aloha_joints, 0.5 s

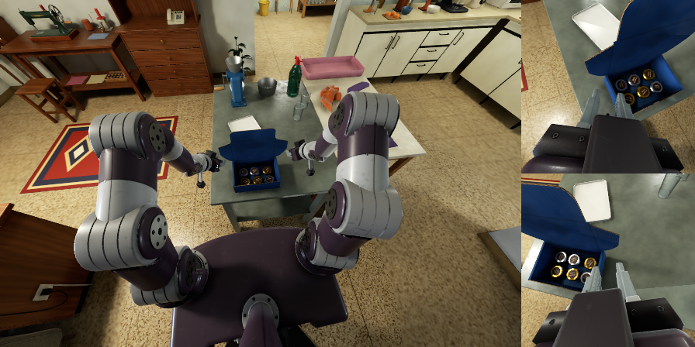R joints 18 10 45 104 -55 -25 23, 492 -245 228, 63 17 -76, 30 -95 4, 30. L joints -3 18 39 105 -44 -26 16, 505 92 217, 56 -35 -75, -56 -83 -4, 30. Torso joints 798. Base. Camera 9 -12 859, 52 -9 -85, -17 -99 0
[-0.060, 0.306, 0.685, 1.828, -0.776, -0.460, 0.277, 0.32, 0.310, 0.176, 0.786, 1.820, -0.958, -0.444, 0.396, 0.32, 0.798, 0.000, 0.000, 0.000]

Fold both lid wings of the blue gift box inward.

[0.064, 0.636, 0.149, 1.779, -1.944, -0.568, 0.953, 0.32, 0.408, 0.556, 0.255, 1.753, -2.036, -0.637, 0.923, 0.32, 0.798, 0.000, 0.000, 0.000]
